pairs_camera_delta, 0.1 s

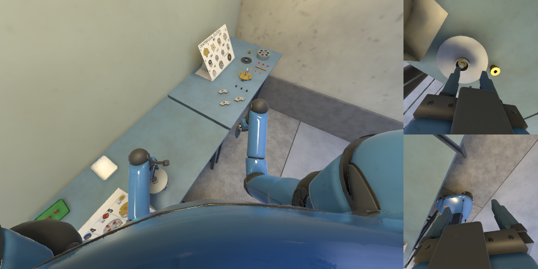R 246 -3 832, 0 50 86, 99 -14 8, 94. L -248 205 782, 0 51 86, 7 -86 51, 47. Base. Camera 895, 0 -51 -86

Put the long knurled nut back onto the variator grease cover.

R: position x=+0 y=+0 z=+1 | L: position x=+13 y=-37 z=+26 rotation rx=+0.0 ry=-7.2 rz=-12.3 | base forward=+0 left=+0 turn_left=+0.0
